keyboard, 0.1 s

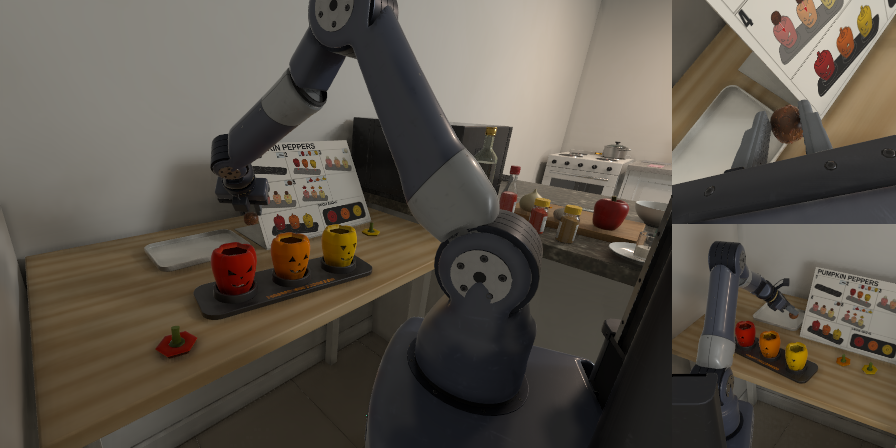R -204 259 804, -2 70 71, 100 1 2, 31. Base. Camera 1237, 2 33 94, 100 -5 0

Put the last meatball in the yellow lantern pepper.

> d22 r6 s7 e2 x4
